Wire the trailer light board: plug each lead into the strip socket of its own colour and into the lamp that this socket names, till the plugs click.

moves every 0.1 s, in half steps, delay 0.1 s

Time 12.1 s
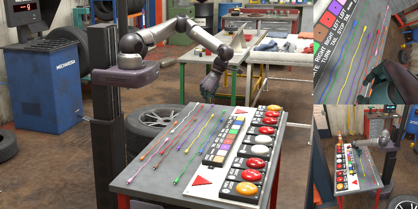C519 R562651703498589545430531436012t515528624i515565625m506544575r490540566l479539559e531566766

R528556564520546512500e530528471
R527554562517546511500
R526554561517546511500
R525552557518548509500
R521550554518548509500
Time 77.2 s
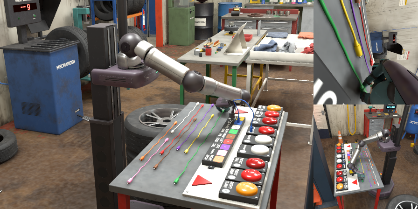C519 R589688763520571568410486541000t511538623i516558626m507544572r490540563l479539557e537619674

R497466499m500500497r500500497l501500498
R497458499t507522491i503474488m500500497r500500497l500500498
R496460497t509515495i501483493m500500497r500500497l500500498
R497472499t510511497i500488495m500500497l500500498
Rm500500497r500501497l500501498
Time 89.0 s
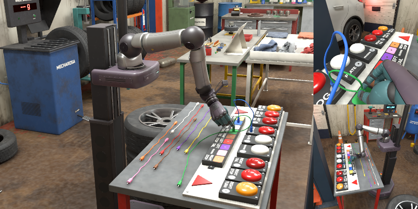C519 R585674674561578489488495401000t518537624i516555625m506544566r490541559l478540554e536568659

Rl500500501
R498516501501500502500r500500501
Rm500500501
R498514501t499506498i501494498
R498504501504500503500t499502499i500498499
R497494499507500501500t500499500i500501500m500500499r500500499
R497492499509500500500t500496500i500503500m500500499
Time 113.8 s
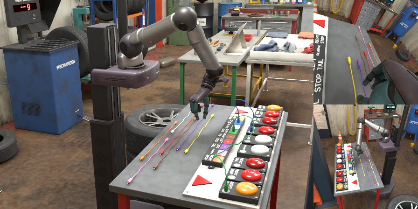C519 R549663679505599487414497449013t515528624i515566625m507544574r490540566l479539559e530550660

R542520636530530501500
R543520633531530500500
R543520633533532499500e531564513
R542522631534532501500
R540524630536534500500
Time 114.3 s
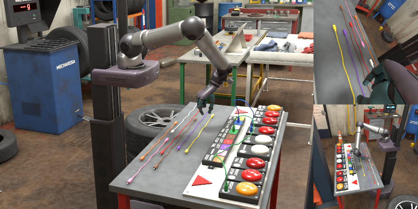C519 R558668707503600506405505468013t515528624i515566625m507544574r490540566l479539559e538562664

R539526624538534499500
R535526617539534498500
R532524607538536496500
R528524594540536495500
R526524581540536495500
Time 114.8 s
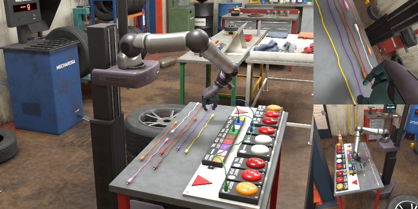C519 R566673732508595530401511494013t515528624i515566625m507544574r490540566l479539559e541575665

R520526566540536495500
R516526553538534496500
R510524537531528495500
R505520527522522495500
R501514515514514497500
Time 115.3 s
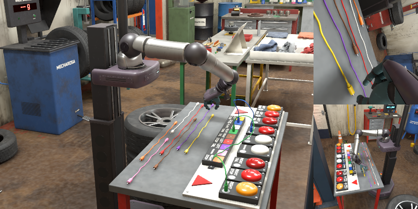C519 R571678745520585549403511519013t515528624i515566625m507544574r490540566l479539559e538588659

hold
hold
hold
hold
hold
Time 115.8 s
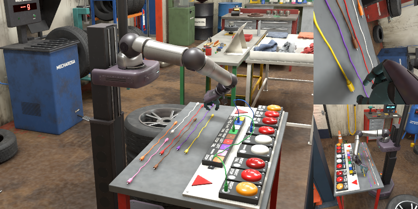C519 R571679747522582552404511524013t515528624i515566625m507544574r490540566l479539559e536590658

hold
R495500496
hold
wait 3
R497504499506502504500
R498508496512506510500
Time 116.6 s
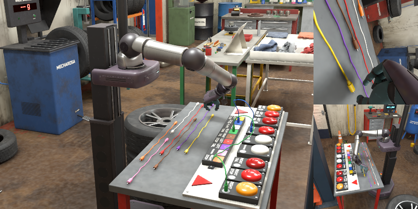C519 R571679746522582553404511524013t515528624i515566625m507544574r490540566l479539559e536590657

R499514494521510514500
R499518494525514519500
R498524492530516523500e465590484
R497528495530516523500e461602489
R497532495523514519500e464592496
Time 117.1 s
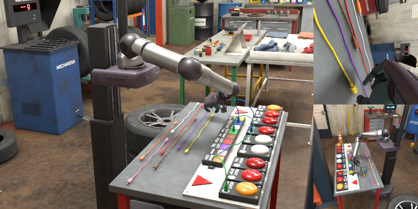C519 R571683746517575564406493533013t515528624i515566625m507544574r490540566l479539559e531604654

R498532496e477564503
R499528498507504505500e490536507
R497520499
hold
R497506499
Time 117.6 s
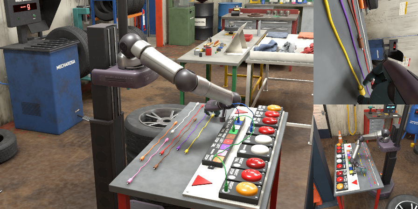C519 R571688745516571568408486536012t513528624i515566625m507544574r490540566l479539559e528613655

hold
Rt504499500
Rt505499501
hold
R498506501t504504501i500496500
R498512501t503504500
R496514502t503505500i500496500
Rt504505500i500495500
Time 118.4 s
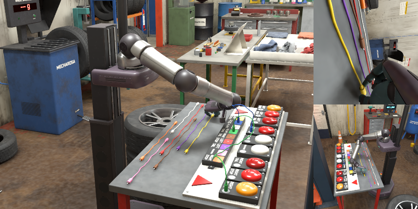C519 R571689745516571568408486536006t509532624i515562625m507544574r490540566l479539559e528613655

hold
R497510504t506505500i501495500
Rt506505500i501494500
Rt505505501i501493500
R496506502t505505499i501493498
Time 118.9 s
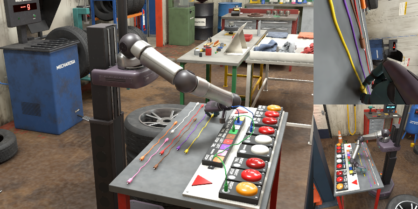C519 R571688745516571569408486536001t510536624i515560627m507544574r490540566l479539559e528614655

R497498504t506514495i503484493m500500498r500500498l500501498
R497484504t507523490i505475488m500500497r500500497l501500497
R498470501t507524489i505474487m500500497l501501497
R498458501t506522492i504479491m500500497r500500497l501501497
R497458499t505514495i502487495m500500497r500500497
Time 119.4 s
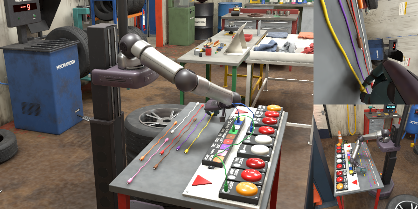C519 R571685746516571568408486536000t511536624i516557625m507544570r491540562l479540556e528611654

R497468499t504511497i501490497m500500497l500500498
Rm500500497r499500497l500500498
Rm500500497l500500498
Ri502489496m500500497r500501497l500501498
hold
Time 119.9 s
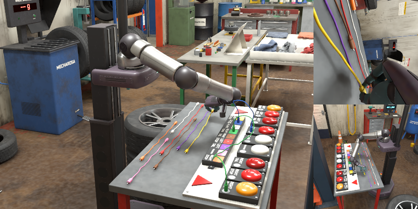C519 R571681746516571568408486536001t512535624i516557626m507544566r490540558l479540553e528609653

Rm500500497l500501499
Rt503513496m500501498r500501499l500501499
R497498499
R501490497495494496500
R505480493490488489500r499501499
R508472489483480484500
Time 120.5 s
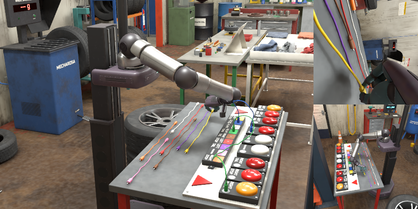C519 R571681745515572568407487535001t512535624i516557625m507545563r490542557l478542551e529607653

R510470488476472479500
R511470486472468476500
R512470485471466474500
R513472482471466474500
R513472482471466474500
